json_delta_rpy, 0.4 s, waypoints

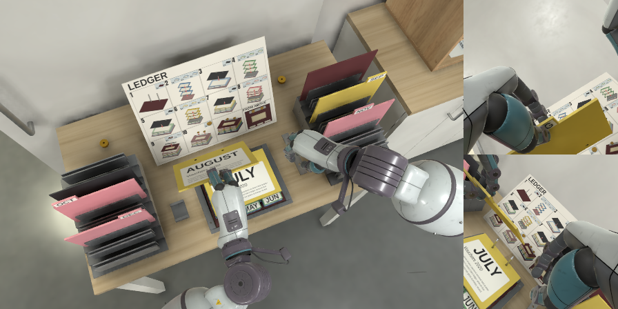R 796 -155 239, 18 1 -98, 90 40 17, 13, tips 22 41 153, 33 74 154, 9 74 154. L 811 54 261, 77 -2 -63, -63 2 -77, 0, tips 22 -48 153, 31 -67 153, 5 -67 153. Base. Camera 539 124 1114, 35 -13 -93, -36 -93 -1

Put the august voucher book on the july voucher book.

{"right": {"position": {"x": 36.5, "y": -37.8, "z": 9.4}, "rotation": {"roll": -1.0, "pitch": 10.4, "yaw": 18.5}, "thumb": {"thumb_x": -0.1, "thumb_y": 0.1, "thumb_z": 0.0}, "index": {"index_x": -0.2, "index_y": 0.0, "index_z": 0.0}, "middle": {"middle_x": 0.1, "middle_y": -0.8, "middle_z": -0.2}}, "left": {"position": {"x": -61.9, "y": -44.5, "z": -76.8}, "rotation": {"roll": 0.6, "pitch": -26.3, "yaw": -0.4}, "thumb": {"thumb_x": 4.5, "thumb_y": -32.0, "thumb_z": -13.8}, "index": {"index_x": -1.8, "index_y": 17.0, "index_z": -8.0}, "middle": {"middle_x": 1.1, "middle_y": 9.8, "middle_z": -5.1}}, "base": {"forward": 0.0, "left": -0.1, "turn_left": 0.0}}
